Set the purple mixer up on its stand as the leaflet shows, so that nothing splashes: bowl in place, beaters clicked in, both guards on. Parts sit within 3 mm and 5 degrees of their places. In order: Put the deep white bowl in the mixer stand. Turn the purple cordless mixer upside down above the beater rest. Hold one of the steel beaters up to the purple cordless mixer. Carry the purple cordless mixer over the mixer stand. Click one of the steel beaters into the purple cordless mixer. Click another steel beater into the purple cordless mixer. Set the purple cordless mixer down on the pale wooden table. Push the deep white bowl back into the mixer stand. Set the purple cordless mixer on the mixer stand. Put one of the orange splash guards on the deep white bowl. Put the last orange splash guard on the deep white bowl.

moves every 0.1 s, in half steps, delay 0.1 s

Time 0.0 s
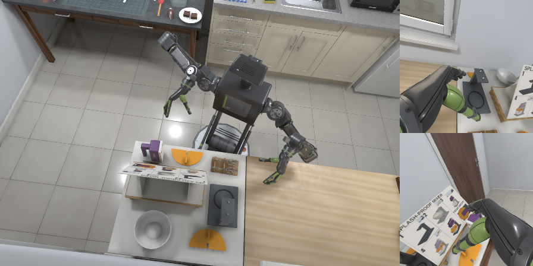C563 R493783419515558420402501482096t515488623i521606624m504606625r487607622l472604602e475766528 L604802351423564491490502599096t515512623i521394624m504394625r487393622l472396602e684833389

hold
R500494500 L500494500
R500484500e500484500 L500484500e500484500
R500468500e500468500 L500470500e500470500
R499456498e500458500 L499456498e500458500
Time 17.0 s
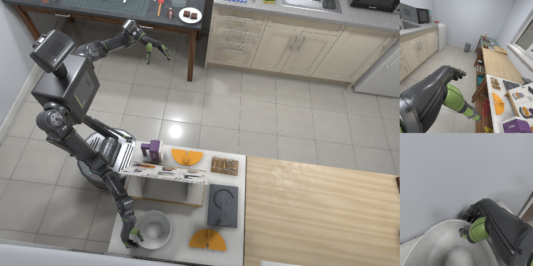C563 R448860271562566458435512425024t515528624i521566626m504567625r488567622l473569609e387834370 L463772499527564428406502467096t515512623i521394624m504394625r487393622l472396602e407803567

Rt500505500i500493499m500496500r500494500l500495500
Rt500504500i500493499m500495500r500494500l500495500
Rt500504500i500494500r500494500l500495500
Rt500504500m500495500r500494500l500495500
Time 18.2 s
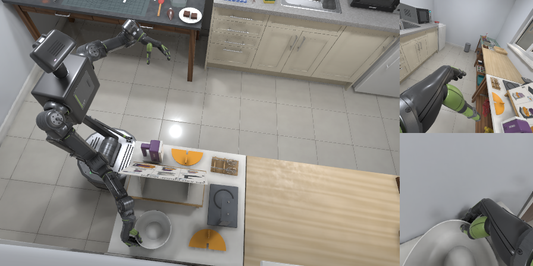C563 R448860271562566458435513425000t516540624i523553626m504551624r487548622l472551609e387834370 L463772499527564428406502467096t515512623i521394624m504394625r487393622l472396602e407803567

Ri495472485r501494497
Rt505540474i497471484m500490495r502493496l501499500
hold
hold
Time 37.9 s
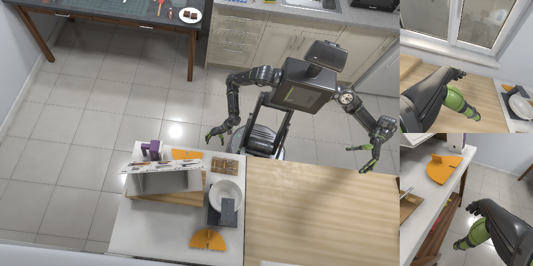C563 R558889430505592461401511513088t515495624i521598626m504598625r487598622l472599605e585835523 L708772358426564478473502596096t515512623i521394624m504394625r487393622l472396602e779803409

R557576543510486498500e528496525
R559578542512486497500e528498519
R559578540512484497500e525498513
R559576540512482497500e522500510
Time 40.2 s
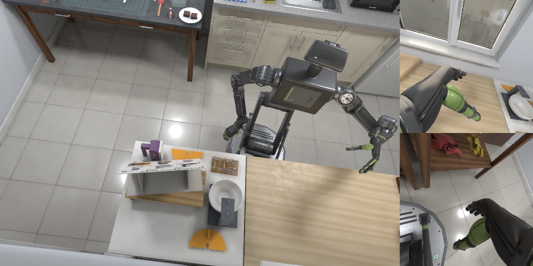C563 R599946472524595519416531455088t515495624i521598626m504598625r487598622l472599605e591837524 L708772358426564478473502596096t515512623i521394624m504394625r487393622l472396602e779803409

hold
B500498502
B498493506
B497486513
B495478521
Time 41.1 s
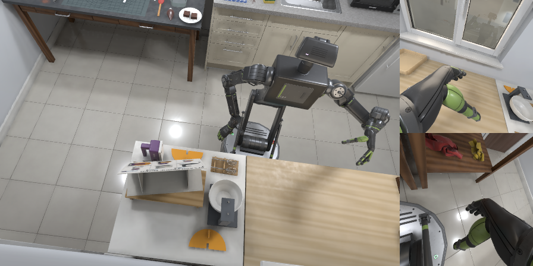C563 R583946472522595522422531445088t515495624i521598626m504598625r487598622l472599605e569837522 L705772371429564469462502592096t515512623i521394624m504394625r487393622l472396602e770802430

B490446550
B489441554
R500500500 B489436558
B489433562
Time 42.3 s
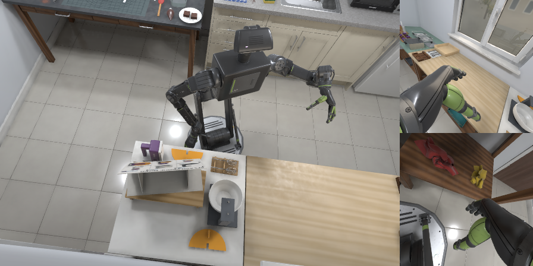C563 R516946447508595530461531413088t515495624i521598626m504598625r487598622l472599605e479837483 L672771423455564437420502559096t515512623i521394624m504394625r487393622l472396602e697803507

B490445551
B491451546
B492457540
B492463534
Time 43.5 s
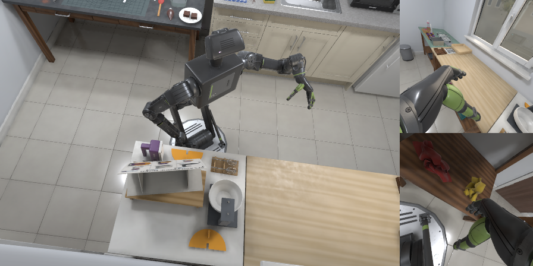C563 R496946429501595531480531407088t515495624i521598626m504598625r487598622l472599605e451837456 L653772438469564429409502541096t515512623i521394624m504394625r487393622l472396602e660803525

hold
hold
hold
hold
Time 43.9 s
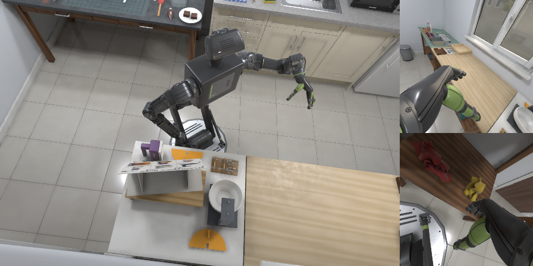C563 R495946428501595531480531407088t515495624i521598626m504598625r487598622l472599605e451837456 L653772437469564429409502541096t515512623i521394624m504394625r487393622l472396602e660803525

hold
Lm500503500
Li498500500m500520498r500513502l500503502
Li496500500m500547483r501546492l502524507
Li495500500m502556459r502561468l506556494
Lm502540454r502550450l507561465
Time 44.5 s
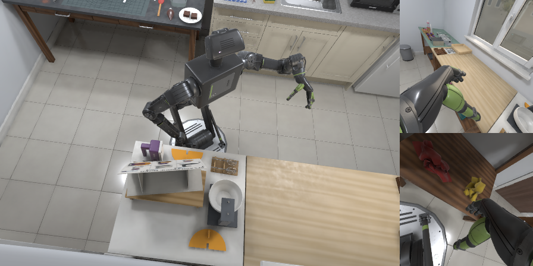C563 R495946428501595531480531407088t515495624i521598626m504598625r487598622l472599605e451837456 L653772437469564429409502541085t515512623i518395624m504429617r488425620l473411608e660803525

Li498500500m502516467r501521456l504539454
Lr501504475l502510464
Lm500500496l500499488
Lr501500496l501500497
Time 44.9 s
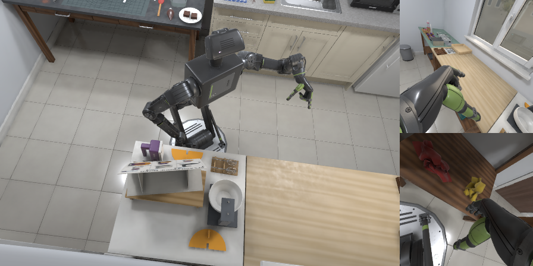C563 R495946428501595531480531407088t515495624i521598626m504598625r487598622l472599605e451837456 L653772437469564429409502541072t515512623i516395624m506457575r490460569l478462563e660803525

Re504502513 Lm500500499l501500498
Re512502533 Ll500499497
Re518504545
Re521504547
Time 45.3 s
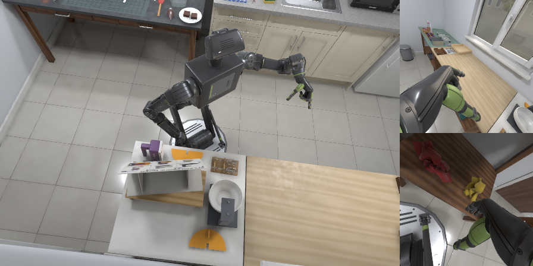C563 R495946428501595531480531407088t515495624i521598626m504598625r487598622l472599605e453838461 L653772437469564429409502541072t515512623i516395624m506456574r490460566l479461560e660803525

R500496500e520502541 Lt500492502i500507502
R503484504503504504500 L502496501t500488501i500511501
R505466507505508507500 L505494503t500489501i500512501
R504442513512512513500 L511490505t500489500i500512500
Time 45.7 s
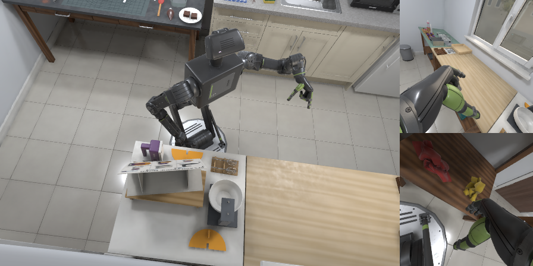C563 R496944429500595532478531408088t515495624i521598626m504598625r487598622l472599605e455837468 L653771438469564429409502541058t515503625i516404626m506456574r490460566l478461560e660802526

R503424521517516515500 L515484510t500489500i500512500
R496414530521520517500 L519482512t500488500i500512500
R486410538523522516500 L521480513t500489500i500512500
R471412544526524515500e481478520 L521480515t500490500i500512500
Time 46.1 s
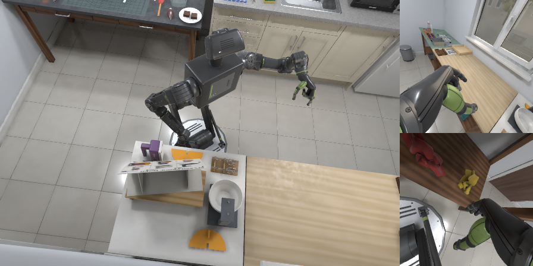C563 R495927435495590544462539416088t515495624i521598626m504598625r487598622l472599605e453834473 L657768440469564429409502541038t515490625i516418625m506456574r490460566l478461560e660801527

R456420547530526513500 L521480515t500490500i500512500
R442430549530526508500 L521480513t500491500i500505500
R430436550530528504500 L519480512t500491500i500505500
R420442552528528498500 L521480513t500494499i500509498r500500499
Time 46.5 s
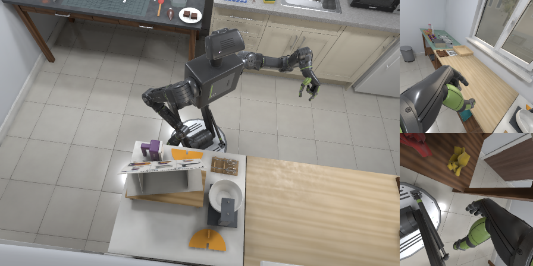C563 R486910446499579562445551434088t515495624i521598626m504598625r487598622l472599605e446825478 L662764444469564429409502541020t515479625i516430626m506457574r490460566l478461560e661799528

R413450548528528494500 L521480513t500500499i499501500r499500500
R407456543525528490500 L517482511t500492498i500508498r500500499
R407460534521528484500e504442564 L514486507t500499500i500499500r500500501
R403462528518528478500e554476592 L512490504t501489498i502511497m500500498r500500498l501500498
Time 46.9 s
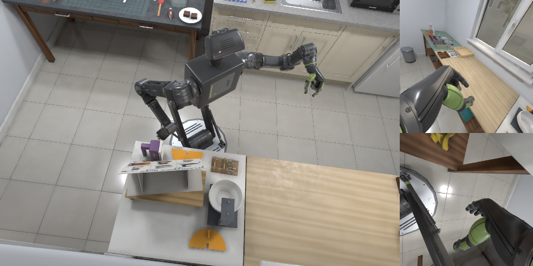C563 R467899456517565574436564458088t515495624i521598626m504598625r487598622l472599605e440810488 L666760447469564429409502541011t515472623i515436624m506457574r490460566l478461560e661796529

R401462529515528474500e560494573 L510494503t500502501i500498501m500500501r500500501l501500500
R399460519509528469500e529496532 Li499495501m500500501
R397460504504528462500e497494501 Lm500500501r500500501
R398458489495528457500e477494479
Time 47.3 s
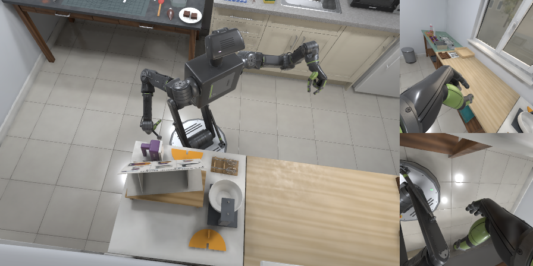C563 R447890462546551572445581478088t515495624i521598626m504598625r487598622l472599605e447808497 L668759448469563429409502541011t515472624i516435625m506457575r490460566l479461559e661796529

R403452474486528453500e464494464
R414448461476526450500e466508456 Lt500501500
R425446449467524450500e469516446 L501500498
R437442437456522453500
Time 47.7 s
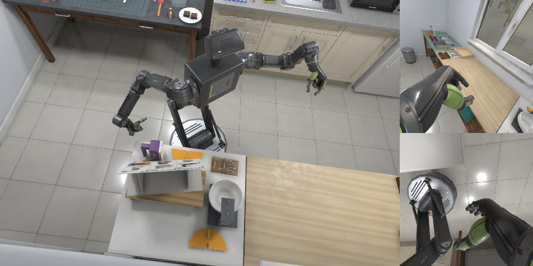C563 R428879455575537554472593475088t515495624i521598626m504598625r487598622l472599605e440809488 L667759448469564429409502541014t515473624i515433625m506457574r490460566l479461560e661796529

R447440427448518456500
R459440421444516461500
R471440416441516466500
R479440413439514474500
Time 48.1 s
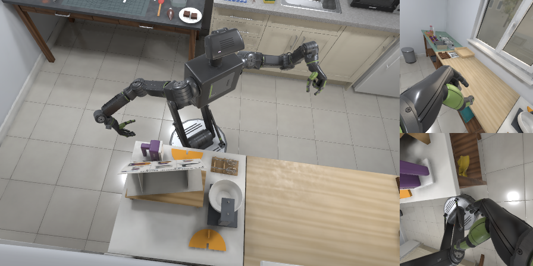C563 R418866438592527530495581442088t515495624i521598626m504598625r487599622l472599605e434813474 L667759448469564429409502541014t515474624i515433625m506457574r490460566l479461560e661796529

R486440412437512478500
R493440411437510484500
R500442411437510488500
R505442411437512491500
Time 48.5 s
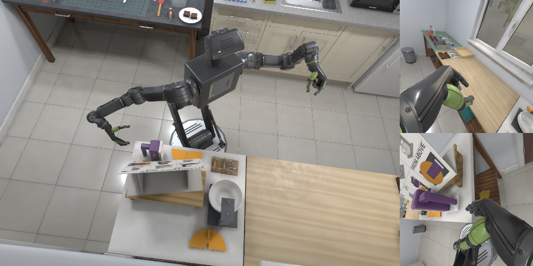C563 R416853418597523510499546411088t515495624i521598626m504598625r487599622l472599605e434817465 L667759448469564429409502541014t515474624i515433625m506457574r490460566l479461560e661796529

R510446413441512493500e513528473
R522458428453510496500e515524492
R536472446465506498500e523526507
R550490467481504497500e532534521
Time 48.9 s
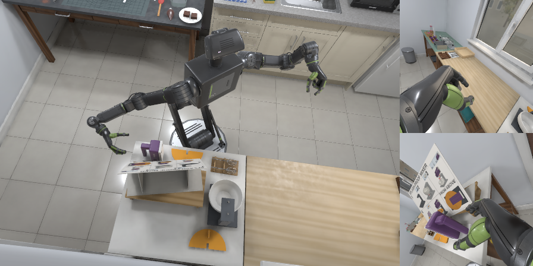C563 R419843401598520495494507400088t515495624i521598626m504598625r487599622l472599605e438823462 L667759447469564429409502541014t515474624i515433625m506457574r490460566l479461560e661796529

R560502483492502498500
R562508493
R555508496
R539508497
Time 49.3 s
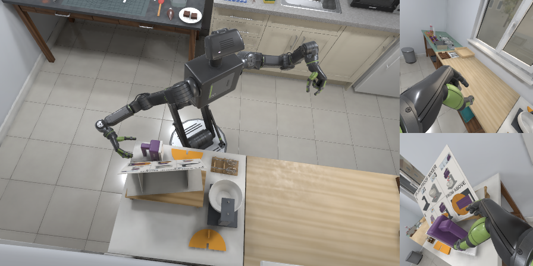C563 R431844397598519493493501400088t515495624i521598626m504598625r487599622l472599605e446830468 L667759448469564429409502541014t515474624i515433625m506457574r490460566l479461560e661796530

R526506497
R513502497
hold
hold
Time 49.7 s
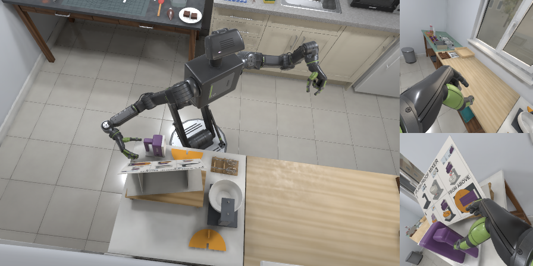C563 R436845397598518493492501400088t515495624i521598626m504598625r487599622l472599605e448831470 L667759448469564429409502541014t515474624i515433625m506457574r490460566l479461560e661796530

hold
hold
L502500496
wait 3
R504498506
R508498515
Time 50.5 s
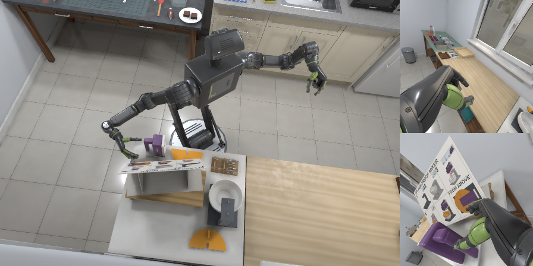C563 R436845398598519493493501400088t515495624i521598626m504598625r487599622l472599605e448831470 L667759447469564429409502541014t515474624i515433625m506457574r490460566l479461560e661796529

R512496529499498502500
R520496537499496502500
R529498532
R537502521502498501500
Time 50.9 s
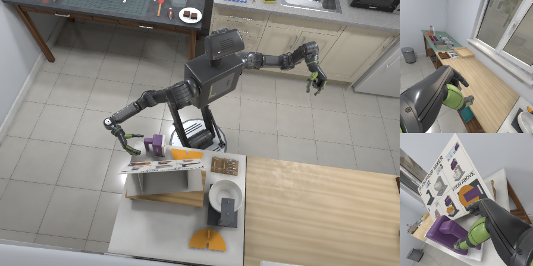C563 R440844405598519494494501400088t515495624i521598626m504598625r487599622l472599605e452832476 L667759447469564429409502541014t515474624i515433625m506457574r490460566l479461560e661796529

R547506508
R556510499
R560512496
R559512494 L502498496
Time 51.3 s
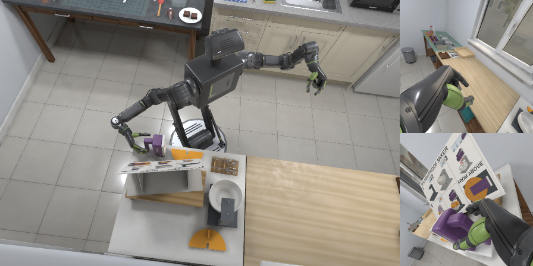C563 R451846406598520495495501400088t515495624i521598626m504598625r487599622l472599605e460835481 L667759447469564429409502541014t515474624i515433625m506457574r490460566l479461560e661796529

R552510495
R540508496
R526504497
R514502498 L499500497
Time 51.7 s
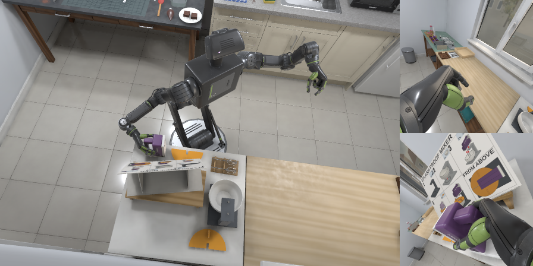C563 R460848405598520495495501400088t515495624i521598626m504598625r487599622l472599605e467837484 L667759447469564429409502541014t515474624i515433625m506457574r490460566l479461560e661796529

R505502498
hold
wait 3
Rt500505500i500496500m500494500r500495500l500496502
hold
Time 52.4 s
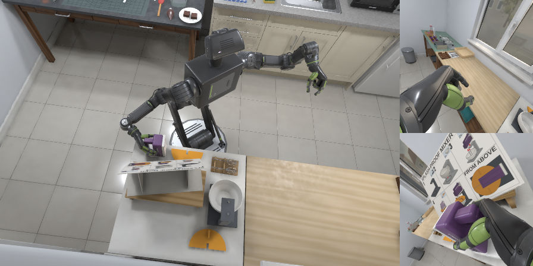C563 R461848405598520495495501400087t515496624i521598626m504598625r487598622l472599605e467837484 L667759447469564429409502541014t515474624i515433625m506457574r490460566l479461560e661796529

Rr500495500l500496502
Rt500504500i500497500m500495501r500495500l500496502
Rt500504500i500496500m500495501r500495500l500496502
Rt500504500m500495500r500495500l500496502
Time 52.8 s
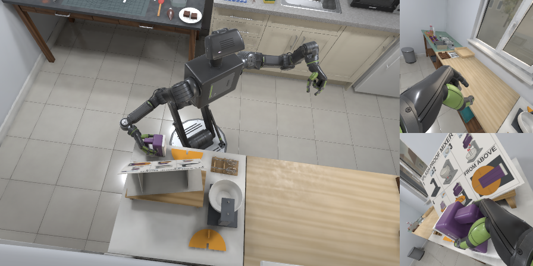C563 R461848405598520495495501400076t515501625i521593626m504591625r487591622l472593608e467837484 L667759447469564429409502541014t515474624i515433625m506457574r490460566l479461560e661796529

Rt500499500i500497500m500500499r500495500l500496501
Ri500496500r500501500l500495501
Rm500501500r500501500l500495500
Ri500501500l500495500
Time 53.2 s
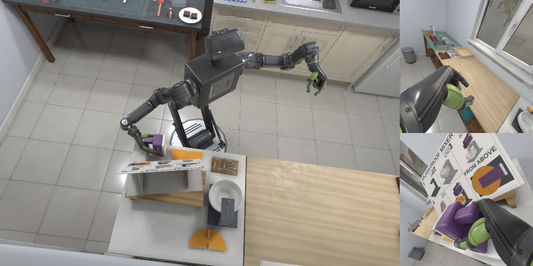C563 R461848405598520495495501400075t515500624i521589626m504590625r487589622l472587609e467837484 L667759447469564429409502541014t515474624i515433625m506457574r490460566l479461560e661796529

Rt500520500i500493500m500495500r500498500l501500500
Rt502540496i500482499m500489499r500495500
Rt503554489i499474497m500485498r500493500
Rt503551489r500493500l500495501
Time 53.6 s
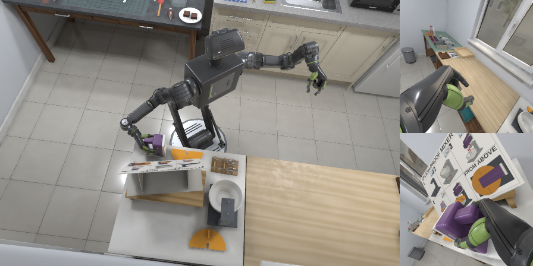C563 R461848405598520495495501400071t515503624i521588626m504589625r487589622l472588609e467837484 L667759447469564429409502541014t515474624i515433625m506457574r490460566l479461560e661796529

R499496497t503552488i499472496m500484498
R499492497t503551488r501493500
R499482497i500471496
R501472498
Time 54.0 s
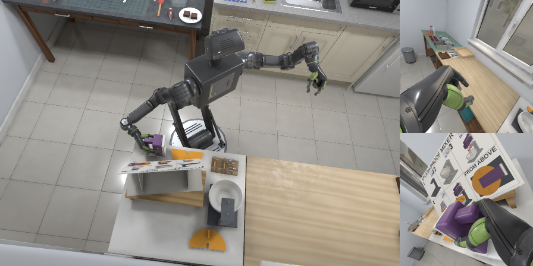C563 R461848405598520495495501400070t516504625i520588626m503588625r487588622l471587609e467836484 L667759447469564429409502541014t515474624i515433625m506457574r490460566l479461560e661796529

R501470498
R501474498
R501482498
hold
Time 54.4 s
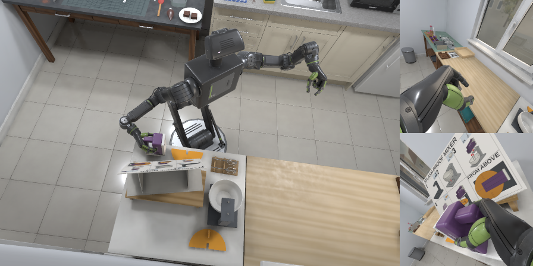C563 R461843405598520495495501400070t516504625i520588626m503588625r487588622l471587609e466836485 L667759447469564429409502541014t515474624i515433625m506457574r490460566l479461560e661796529

hold
hold
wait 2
R513492497497496496500
R530486495495488493500
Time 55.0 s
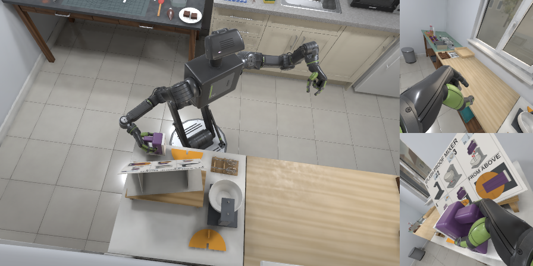C563 R462842405598519496496501400070t516504625i520588626m503588625r487588622l471587609e466836485 L667759447469564429409502541014t515474624i515433625m506457574r490460566l479461560e661796529

R558476491492478489500
R580470488489472486500
R596466488485466486500t502551488e507512481
R605466488482462487500e493504483
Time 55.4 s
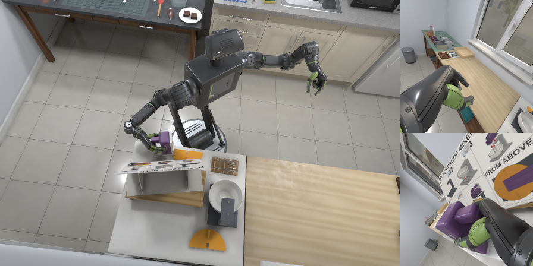C563 R478836404598510515515492402070t516504625i520588626m503588625r487588622l471587609e468839482 L667759447469564429409502541014t515474624i515433625m506457574r490460566l479461560e661796529

R608466489479462492500e480500481
R608470489479464494500e474500476
R607472491477464497500e462494470
R609474492476466499500e447490458 L499498497
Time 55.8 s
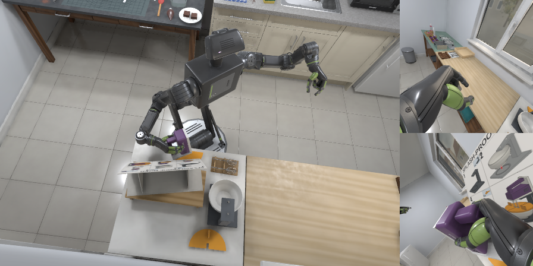C563 R501830403591510540541476412070t516504625i520588626m503588625r487588622l471587609e463838476 L667759447469564429409502541014t515474624i515433625m506457574r490460566l479461560e661796529

R611478493474468503500e458498445 L496504487
R612482491473470504500e485516432 L490510470
R613482489472474506500 L480518445501502498500
R614484490472476506500t501551488 L473530424502504496500
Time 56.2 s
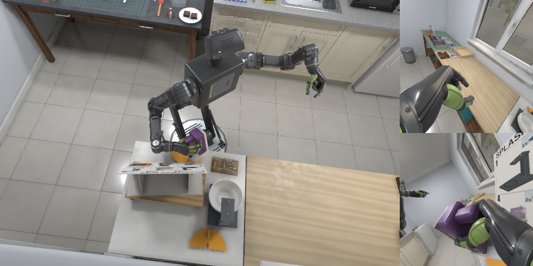C563 R525827402579522557561462430070t516503625i520588626m503588625r487588622l471587609e458841462 L665762441469564430409502542014t515474624i515433625m506457574r490460566l479461560e662796527

R615486488471476508500 L468544412502504496500
R614488488471478508500 L464554411503506495500
R614488488470480510500 L462562416502508492500
R613488485469480509500 L462568425503508490500
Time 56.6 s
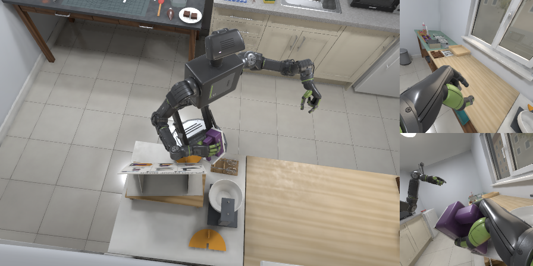C563 R549826401566539565575454452070t515503624i520588626m503588625r487588622l471587609e466846441 L659774422468567432411505546014t515474624i515433625m506457574r490460566l479461560e662800516

R612488482469482509500 L461576436505510489500
R612490478468484511500e580500395 L459578444507512486500
R610488472466484510500 L455582451508514484500
R608488467465484512500 L454586457508516484500
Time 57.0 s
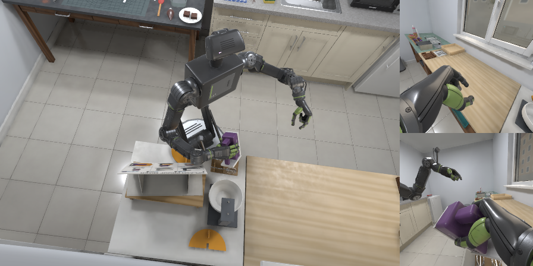C563 R573825396552558562584452475070t515503624i520588626m503588625r487588622l471587609e482846417 L650792409469573439416510554014t515474624i515433625m506457574r490460566l479461560e659808508

R605488461462486512500 L452588462509520482500
R599484454462486512500 L447590467510520480500
R589482444460486513500t500551488m501485497r500493500 L441588470511522479500
R579480437457486514500 L437586475513524475500
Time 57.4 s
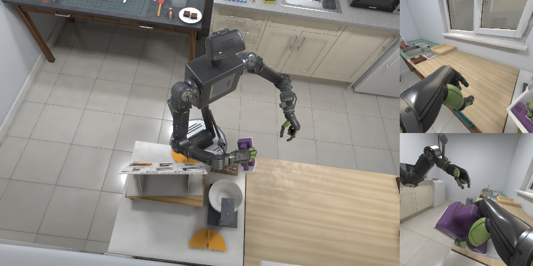C563 R594825386538578550591458498070t515503624i520588626m504588625r487588622l471587609e502836397 L640812402472582450428516567014t515474624i515433625m506457574r490460566l479461560e655816505

R566476430455488513500 L430586478513526473500
R555472427454490515500 L425582480513528473500
R543470423454490515500 L417578483516528472500
R532470422453490517500 L411572485518530469500
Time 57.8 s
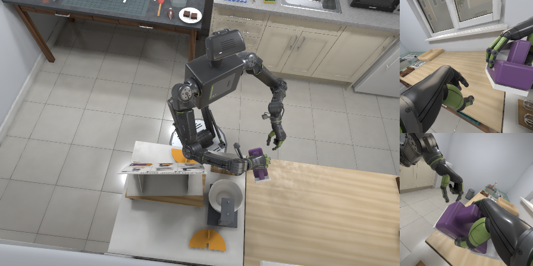C563 R606822370523594526594472519070t515503624i520588626m504588625r487588622l472586609e516819384 L625831398480591465447520582014t515474624i515433625m506457574r490460566l479461560e650822498

R521470423455492518500 L409566486516532468500
R512468423455494518500 L404560486516532468500e471512438
R505468428457494514500 L399550487516532468500e467508428
R501470436462496512500 L393542486517532466500
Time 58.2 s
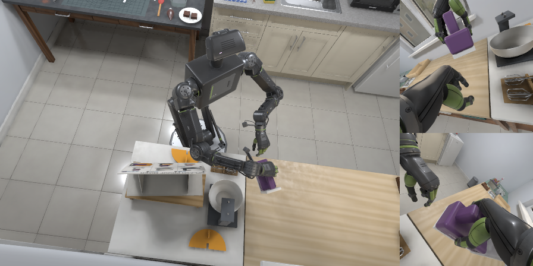C563 R609817352509600496595493530070t515503625i520588626m504588625r487588622l472586609e524802377 L605845394496598480473518594014t515474624i515433625m506457574r490460566l479461560e643826485

R498478454472498511500 L388536486519534467500
R498482472481498506500 L386528486519534467500
R499488488 L390524487516532468500
R498490499496500500500 L397520486515528470500e434486418
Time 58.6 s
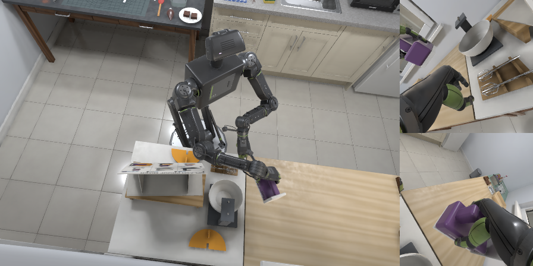C563 R609814344503598482595502532070t515503625i520588626m504588625r487588622l472586609e527796376 L582853391517598492501508600014t515474624i515433625m506457574r490460566l479461560e630826466

L422522490512522477500
L447524494508516484500
L476524499504508493500
Rt499551488l501496501 L495516502501504498500
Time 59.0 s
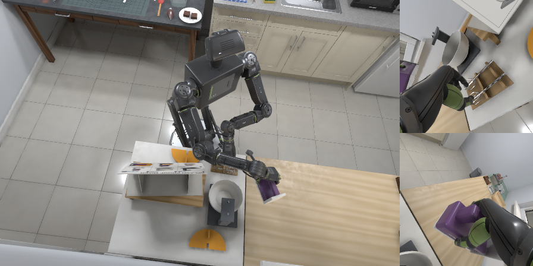C563 R608815344503598482595503532070t515503625i520588626m504588625r487588622l472586609e527796376 L570858389529596496514500599014t515474624i515433625m506457574r490460566l479461560e621825457

L503510504
R500494504496500498500
hold
R499492502l501497500
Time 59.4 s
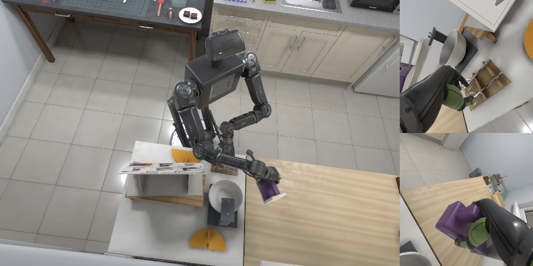C563 R608815344504598481595502532070t515503625i520588626m504588625r487588622l472586610e526797376 L570860389529596496515500599014t515474624i515433625m506457574r490460566l479461560e621825458

hold
hold
hold
Rt498551488i500471496r501493499l501496501
R499494506
